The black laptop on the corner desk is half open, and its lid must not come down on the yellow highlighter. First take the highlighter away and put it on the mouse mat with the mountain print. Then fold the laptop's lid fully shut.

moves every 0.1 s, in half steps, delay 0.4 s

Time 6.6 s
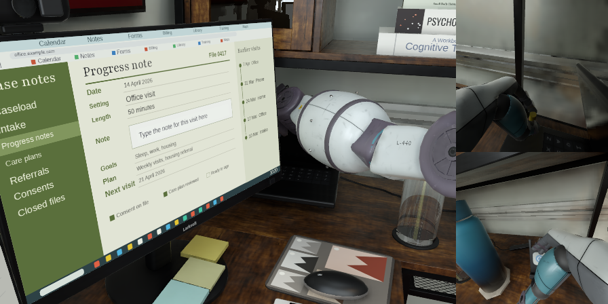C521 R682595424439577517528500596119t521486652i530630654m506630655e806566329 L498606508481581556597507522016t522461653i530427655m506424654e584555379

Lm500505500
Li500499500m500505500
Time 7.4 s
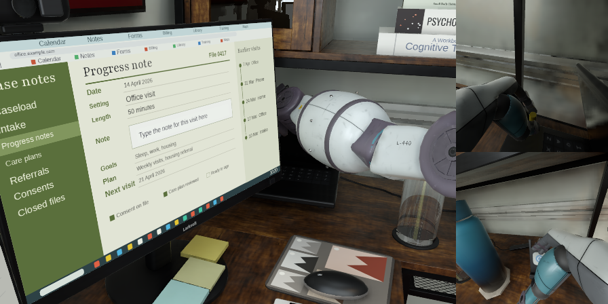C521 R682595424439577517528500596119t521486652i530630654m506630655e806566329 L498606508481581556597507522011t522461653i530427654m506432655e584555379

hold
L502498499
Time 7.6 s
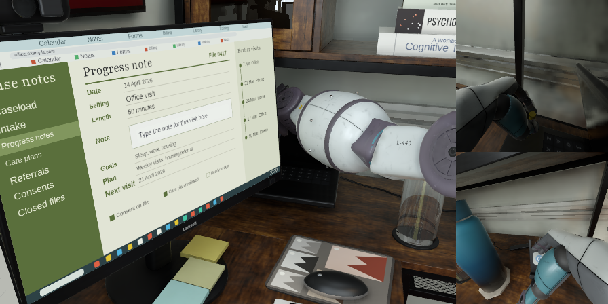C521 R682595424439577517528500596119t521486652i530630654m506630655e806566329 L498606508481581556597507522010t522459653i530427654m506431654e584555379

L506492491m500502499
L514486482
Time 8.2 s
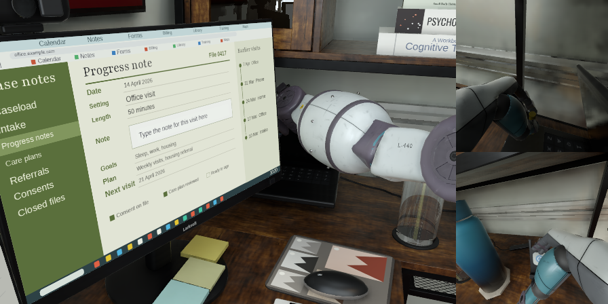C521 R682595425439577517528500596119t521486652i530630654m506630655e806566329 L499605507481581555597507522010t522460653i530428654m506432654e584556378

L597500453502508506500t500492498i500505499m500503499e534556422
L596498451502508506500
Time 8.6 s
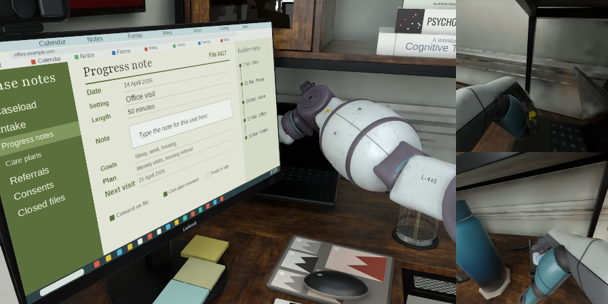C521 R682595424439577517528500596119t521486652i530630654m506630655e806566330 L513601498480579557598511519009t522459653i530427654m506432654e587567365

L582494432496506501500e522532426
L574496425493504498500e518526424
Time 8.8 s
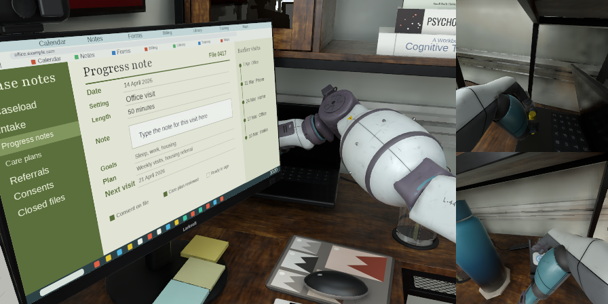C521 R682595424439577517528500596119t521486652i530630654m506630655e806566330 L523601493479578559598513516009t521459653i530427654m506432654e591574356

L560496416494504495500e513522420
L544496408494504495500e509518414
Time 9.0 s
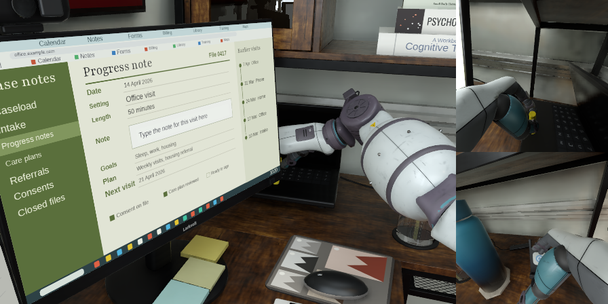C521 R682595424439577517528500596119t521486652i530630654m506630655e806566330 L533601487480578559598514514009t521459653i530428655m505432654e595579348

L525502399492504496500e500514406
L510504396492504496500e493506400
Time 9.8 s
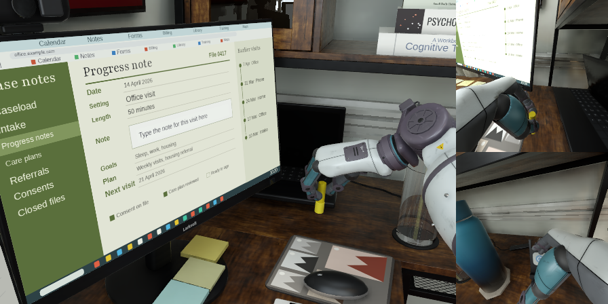C521 R682595424439577517528500596119t521486652i530630654m506630655e806566330 L549600448487583554599511506009t521459653i529428654m505433655e599586311

L493538473499500498500t500493498i500505498
L497526490t500494498i500504499
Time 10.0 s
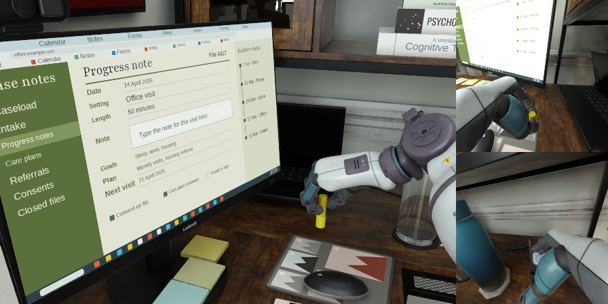C521 R682594424439577517528500596119t521486652i530630654m506630655e806566330 L547602437489584553599510505009t521459653i529428654m505433655e598585300

L499518496
L502514499
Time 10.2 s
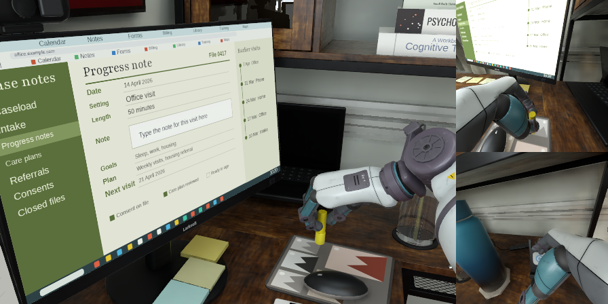C521 R682595424439577517528500596119t521486652i530630654m506630655e806566330 L545607429489585552599509505009t521459653i530428654m506432655e597584290

hold
hold
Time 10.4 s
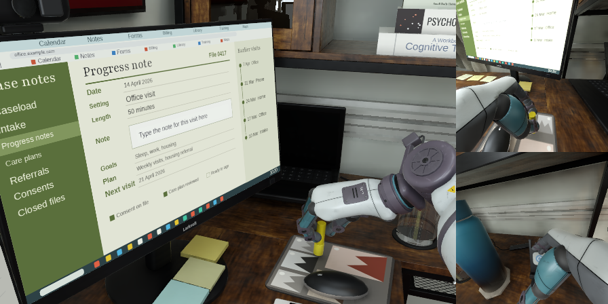C521 R682595424439577517528500596119t521486652i530630654m506630655e806566329 L545611427490585552599509505009t521459653i530428654m506432655e598583287

Lt501492498i500505498m500503498
Li500506498m500504498
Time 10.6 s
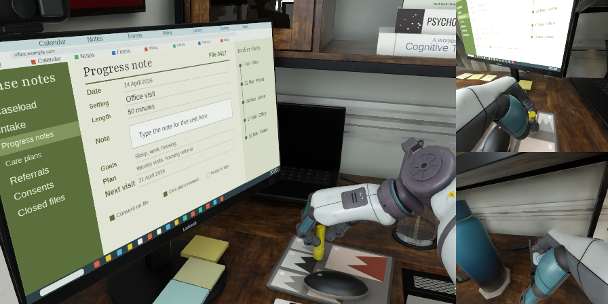C521 R682595424439577517528500596119t521486652i530630654m506630655e806566329 L545612426490585552599509505009t521459653i530428655m506432655e599583286

Lt500493498i500505498m500503498
Lt500498500i500501500m500501500
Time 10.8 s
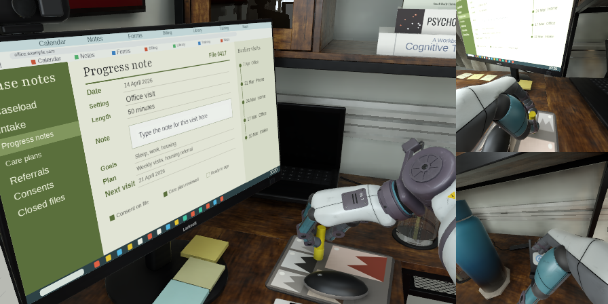C521 R682595424439577517528500596119t521486652i530630654m506630655e806566329 L545613426490585552599509505009t521459653i530428655m506432655e599584286

L498500501t499500500i500499500m500499500
Lt500501500
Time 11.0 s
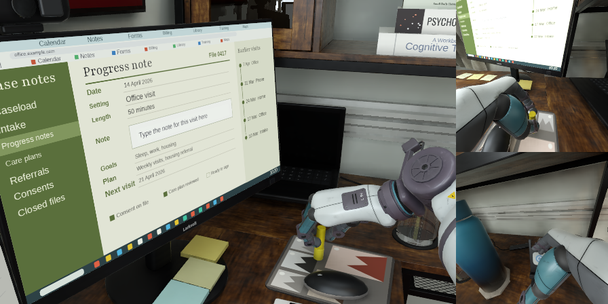C521 R682595424439577517528500596119t521486652i530630654m506630655e806566329 L545613426490585552599509505009t522459653i530428654m506432654e599584286

L500498500t500501500i500499500m500498500
L500494497t500501500i500499500
L501490494t500503500i499497500m500496501
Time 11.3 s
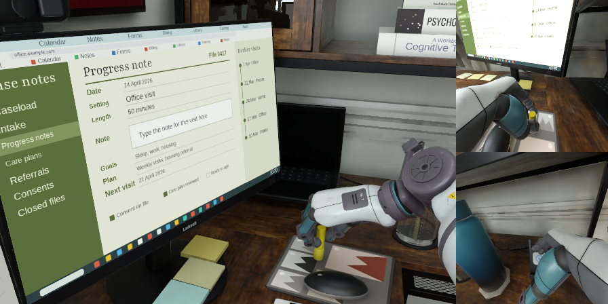C521 R682595424439577517528500596119t521486652i530630654m506630655e806566329 L545613426490585552599509505010t522460653i530427655m506432654e599584286

L502480493500504503500t500507500i499493500m500492500e486492488
L504468495502506506500t500509500i500491500m500486500e481488484
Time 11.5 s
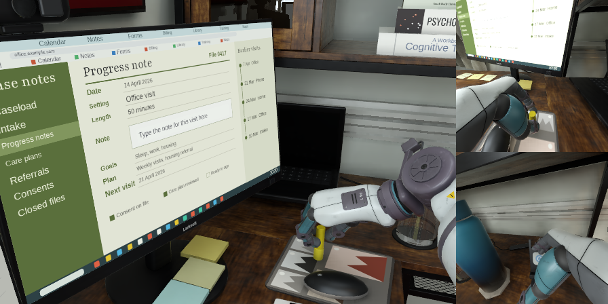C521 R682595424439577517528500596119t521486652i530630654m506630655e806566329 L545613426490585551599509505011t522460653i530426655m506431654e599584286

L506450505504512512500t500511500i500489500m500485500e476486485
L509436518506518518500t500511500i500489500m500486500e473486490
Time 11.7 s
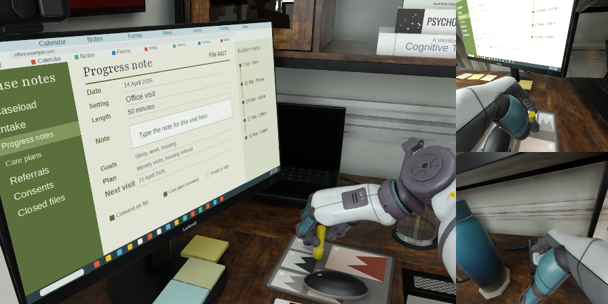C521 R682595424439577517528500596119t521486652i530630654m506630655e806566329 L545612426490585551599509505013t522461653i530426655m506430654e599584286

L512438536505520521500t500511500i500489500m500488500e470488503
L514446552508522524500t500511500i500489500m500489500
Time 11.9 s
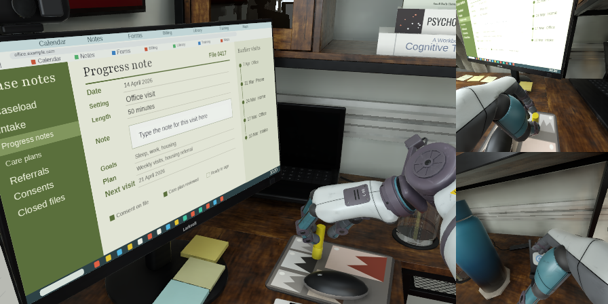C521 R682595424439577517528500596119t521486652i530630654m506630655e806566329 L545609425489585552599511503021t522465653i529422655m506425655e598583285

L514454566509524526500t500512500i500489500m500489500
L516468573508526524500t500512500i500489500m500489500
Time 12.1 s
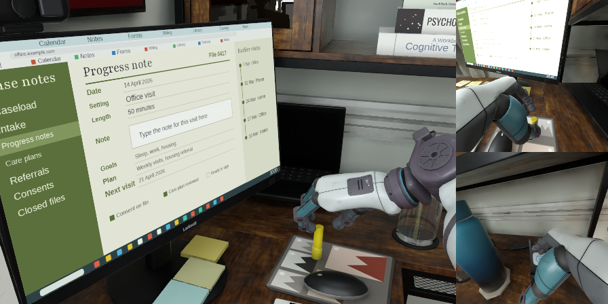C521 R682594424439577517528500596119t521486652i530630654m506630655e806566329 L546603426488583554599516498036t521471653i530415655m506415655e595582283

L514472576508526524500i500491500m500491500e472494536
L513476578509524526500t500504500m500495500e473494537
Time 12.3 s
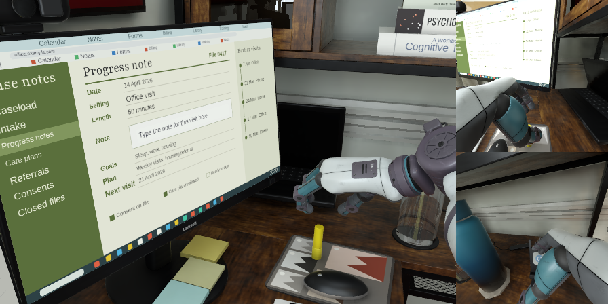C521 R682595424439577518528500596119t521486652i530630654m506630655e806566329 L547596431485581556597524491050t521478653i530408655m506408655e592580283

L512478576509524526500t500500499
L513478575509526523500t500499500
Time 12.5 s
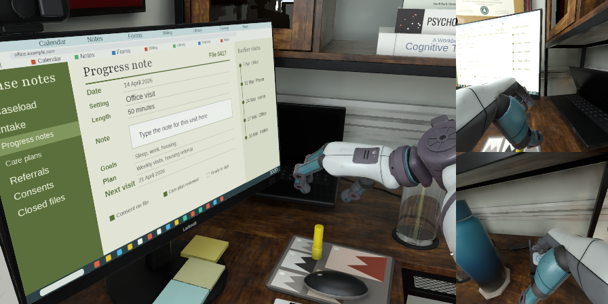C521 R682595424439577517528500596119t521486652i530630654m506630655e806566329 L549592438482578560593534483064t521485653i530401655m506401655e590580286

L512476570509526523500
L511476569509524526500e477492537
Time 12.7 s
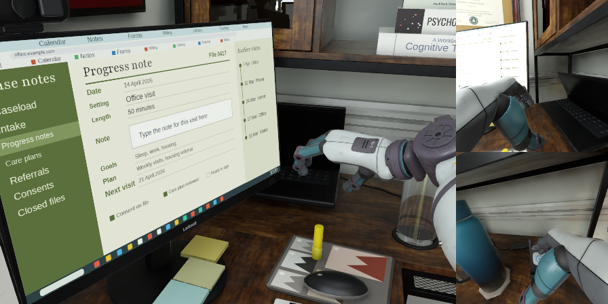C521 R682595424439577517528500596119t521486652i530630654m506630655e806566329 L550589447481575564587542476075t521491653i530395655m506395655e587579290

L510478567509524526500
L509478566508526524500
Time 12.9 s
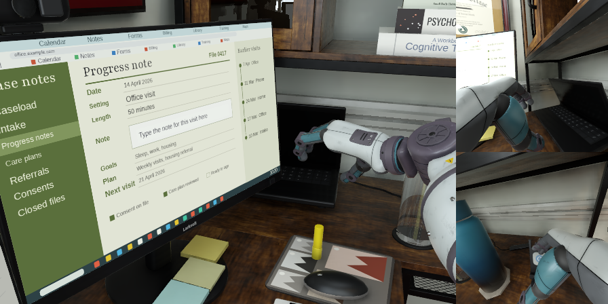C521 R682595424439577518528500596119t521486652i530630654m506630655e806566329 L551586455480571567580551470076t521490653i530394655m506394655e584579295

L509480563508526524500
L508478561509524523500
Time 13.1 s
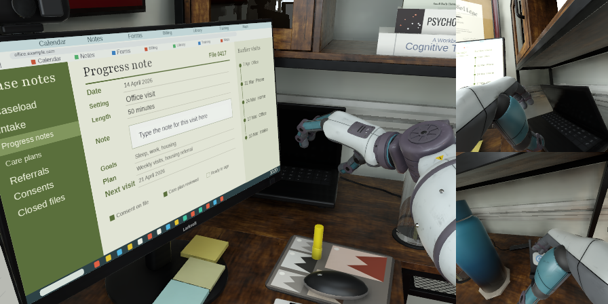C521 R682595424439577518528500596119t521486652i530630654m506630655e806566329 L553583463480567571572559464075t521490653i530394655m506394655e582578299

L509482556508522521500e491496539
L506484548507520520500
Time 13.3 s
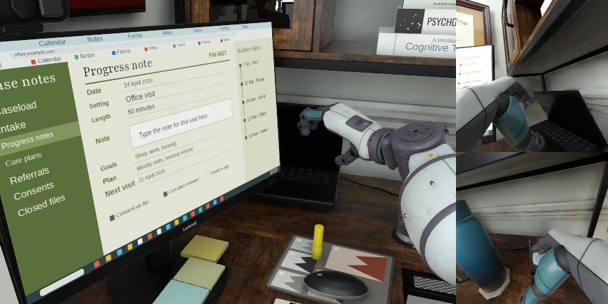C521 R682595424439577518528500596119t521486652i530630654m506630655e806566329 L554581470480563575563567460075t521490653i530394655m506394655e580577303

L502486536506516515500
L502490526504512509500
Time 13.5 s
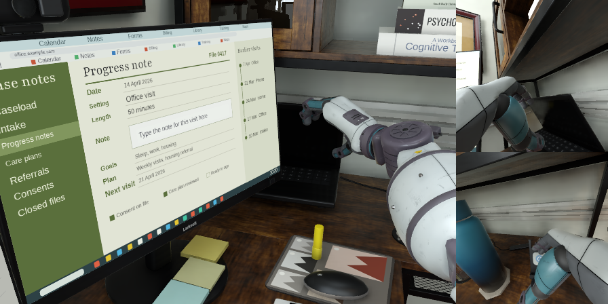C521 R682595424439577518528500596119t521486652i530630654m506630655e806566329 L554578477481560578552573457075t521490653i530394655m506394655e577576307

L502494513502506506500
L501500504501502502500
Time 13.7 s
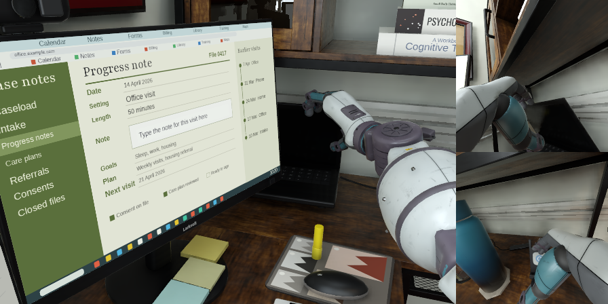C521 R682595424439577517528500596119t521486652i530630654m506630655e806566329 L555576483483556581543578455075t521490653i530394655m506394655e577576312

hold
hold
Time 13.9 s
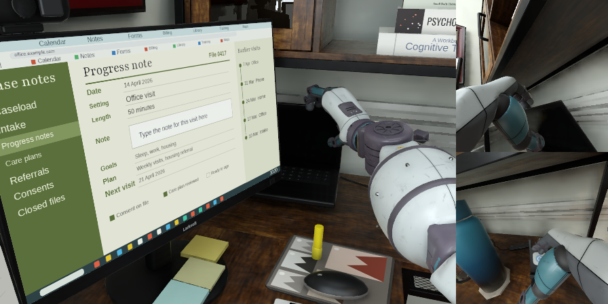C521 R682595424439577517528500596119t521486652i530630654m506630655e806566329 L556574487484554583536581454075t521490653i530394655m506394655e577576315

L497496517
L493492538500502500500
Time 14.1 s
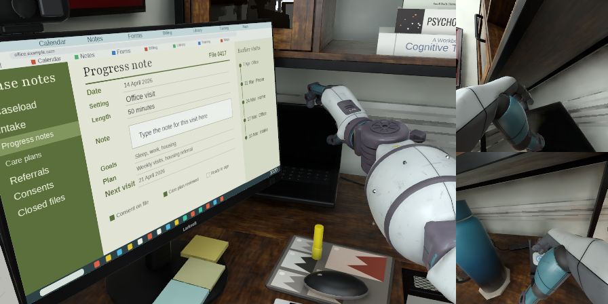C521 R682595424439577517528500596119t521486652i530630654m506630655e806566329 L556574488485553583534582454075t521490653i530394655m506394655e577575316

L490488557
L490488567e486482565
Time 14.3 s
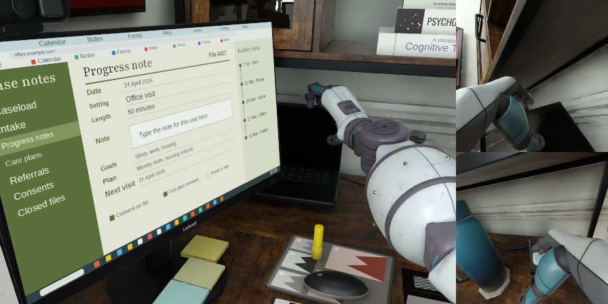C521 R682595424439577517528500596119t521486652i530630654m506630655e806566329 L556574488485553584534582454075t521490653i530394655m506394655e577576317

L494492572500502500500e494484572
L496498572e509490573
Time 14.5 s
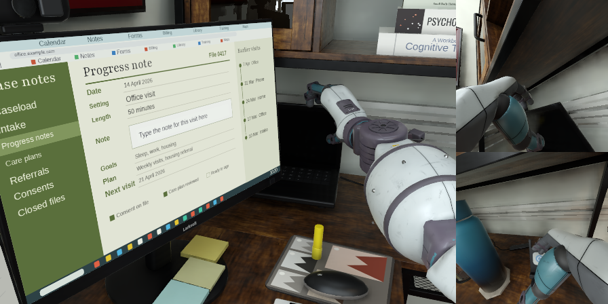C521 R682595424439577518528500596119t521486652i530630654m506630655e806566329 L556573491485553584534582454075t521490653i530394655m506394655e577576318

L504514562e530504565
L507524550e546514553
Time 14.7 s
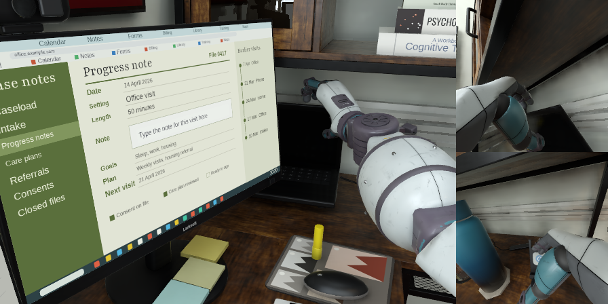C521 R682595424439577518528500596119t521486652i530630654m506630655e806566329 L555572497486553584534582454075t521490653i530394655m506394655e577575324

L505534524e550520530
L498532501e542520509
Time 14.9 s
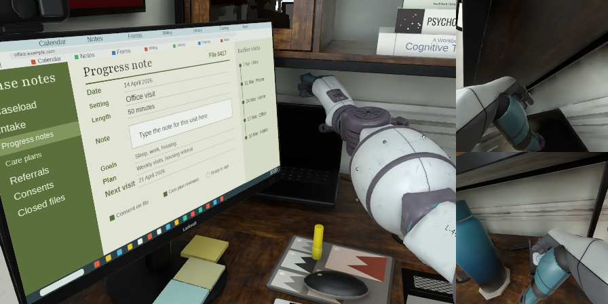C521 R682595424439577518528500596119t521486652i530630654m506630655e806566329 L554571505487553584534582454075t521490653i530394655m506394655e576573331

L492530479497498500500e510510483
L489526466492500499500e471496464
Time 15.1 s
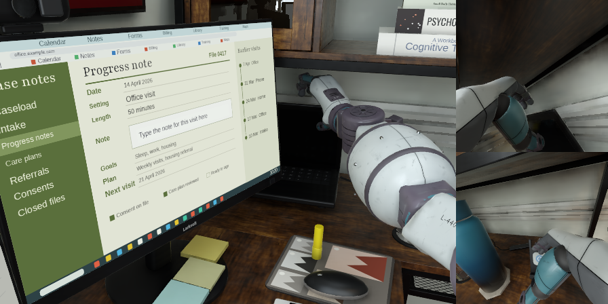C521 R682595424439577517528500596119t521486652i530630654m506630655e806566329 L554573512487553584533582454075t521490653i530394655m506394655e579573339

L487522455486500498500e420466449
L485526449478500497500e388440446
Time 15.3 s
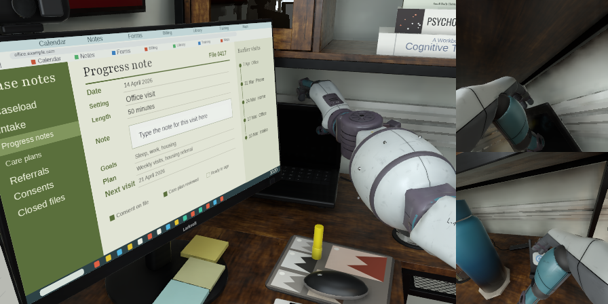C521 R682595425439577517528500596119t521486652i530630654m506630655e806566329 L555578513487553584533582454075t521490653i530394655m506394655e586576342

L480534440471500494500m499507499
L480546435464500492500m498509499
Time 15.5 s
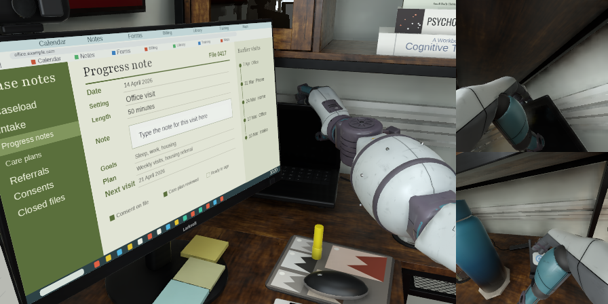C521 R682595424439577517528500596119t521486652i530630654m506630655e806566329 L554580511487554583534581452075t521490653i530394655m506394655e586576341

L479554438461498491500m497512499
L481560447460498493500m497515499
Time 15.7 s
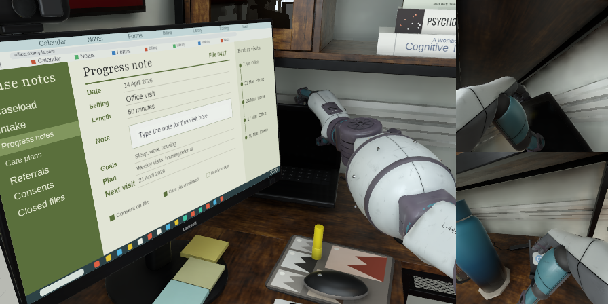C521 R682595425439577517528500596119t521486652i530630654m506630655e806566329 L553582507487559580534578448078t521490653i530394655m507388655e578574337

L484564455458498491500m497516499
L486564461458500491500m499516499
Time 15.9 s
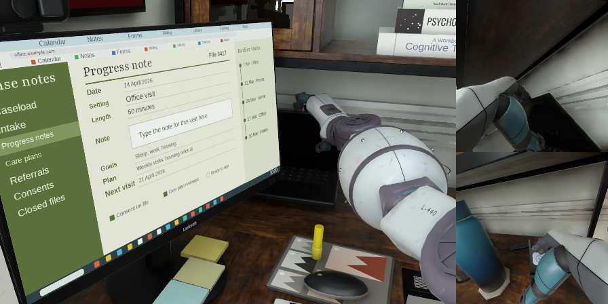C521 R682595424439577517528500596119t521486652i530630654m506630655e806566329 L552585500488567573535572440080t521490653i530394655m508385655e566566331

L487564465458500491500m499514499
L487562470458500491500m500514499
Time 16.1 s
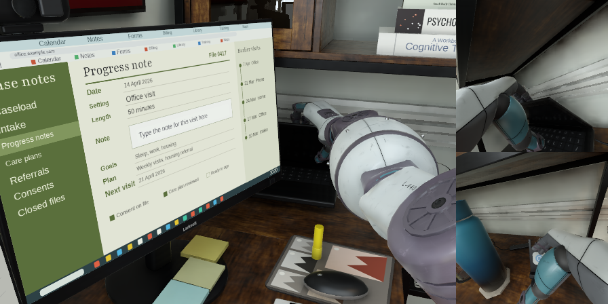C521 R682595424439577517528500596119t521486652i530630654m506630655e806566329 L550590494489576564536563431079t521490653i530394655m507386654e555557328

L491556474461500491500
L493550480465500493500m500513499e481458534
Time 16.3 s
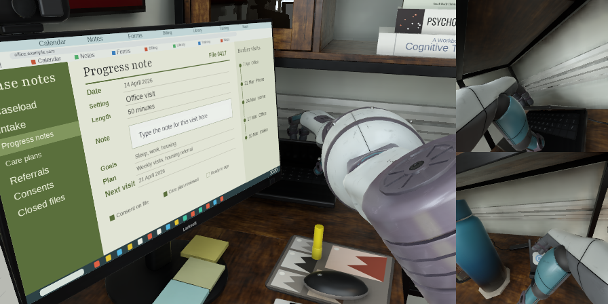C521 R682595424439577517528500596119t521486652i530630654m506630655e806566329 L548596489491584553538552424077t521490653i530394655m505390654e548549327

L494544485474498495500m500512499e488472531
L496538488481498494500
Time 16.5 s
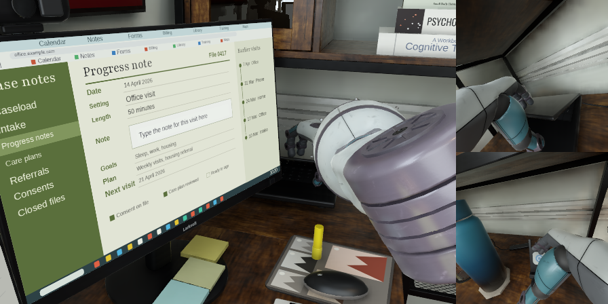C521 R682595424439577517528500596119t521486652i530630654m506630655e806566329 L547602486493591541539541417076t521490653i530394655m505392654e544543329

L498534491486498495500m500508500
L499526496m500506501
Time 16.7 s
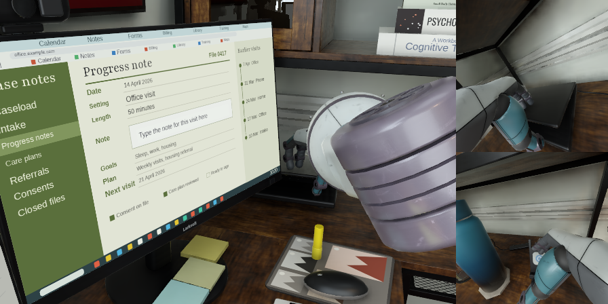C521 R682595424439577517528500596119t521486652i530630654m506630655e806566329 L546607483494595530539530413075t521490653i530394655m505394654e541538332

L499524496m501504501
L499522496m501503501
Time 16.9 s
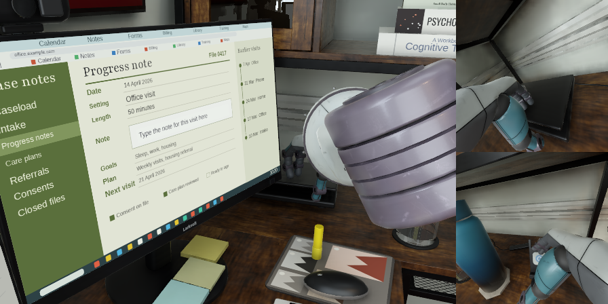C521 R682595424439577517528500596119t521486652i530630654m506630655e806566329 L546612481496597522540522411073t521490653i530394655m505398653e540535336

L499518496m501502501
L500518497m500501501
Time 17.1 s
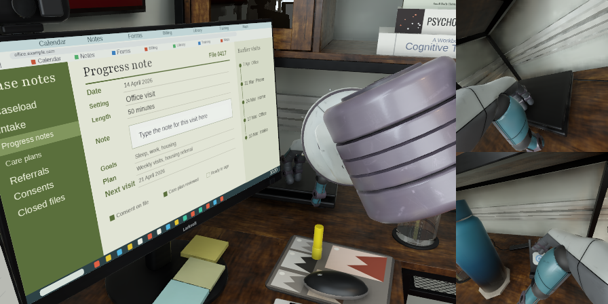C521 R682595424439577517528500596119t521486652i530630654m506630655e806566329 L546613481496598520540520411073t521490653i530394655m505399653e540535336

L500518497m500500501
L500518497m500499501
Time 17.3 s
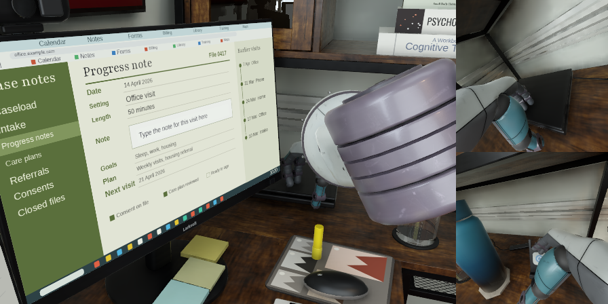C521 R682595424439577517528500596119t521486652i530630654m506630655e806566329 L545614481496598520540520411073t521490653i530394655m506399654e540535337

L500520497m500498501
Lm500498501
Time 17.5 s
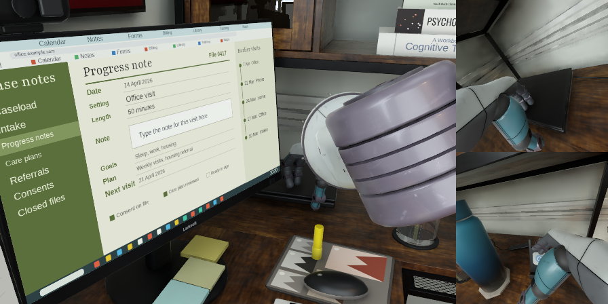C521 R682595424439577517528500596119t521486652i530630654m506630655e806566329 L545615481496598520540520411073t521490653i530394655m506399654e541536337

L499522498m500497501
L499524498
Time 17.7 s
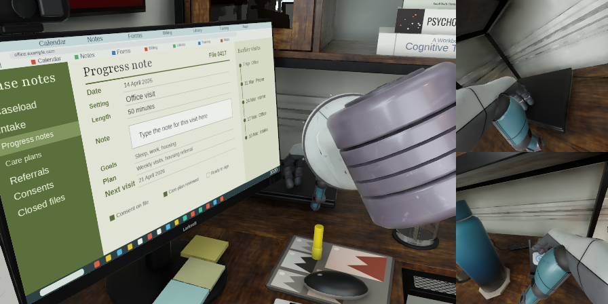C521 R682595424439577518528500596119t521486652i530630654m506630655e806566329 L545615481496598520540520411073t521490653i530394655m506399654e541536336

L499524498m499496502
L499526498
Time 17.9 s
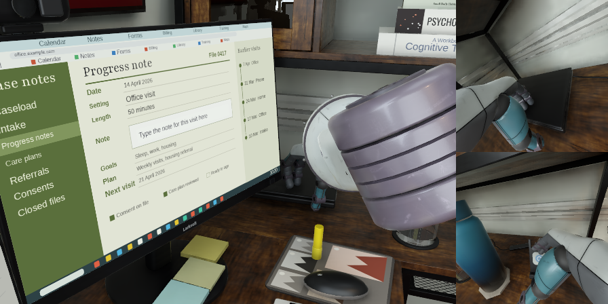C521 R682595424439577517528500596119t521486652i530630654m506630655e806566329 L545615480495598521540521411073t521490653i530394655m506398654e541536336

L499528498m499495503
hold
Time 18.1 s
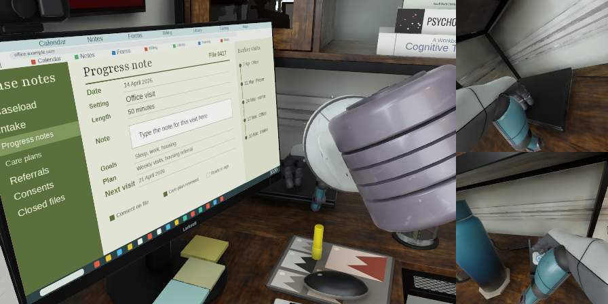C521 R682595424439577517528500596119t521486652i530630654m506630655e806566329 L545616480495598521540521411074t521490653i530394655m506397653e541537336

L497530500m500494503
L497530500
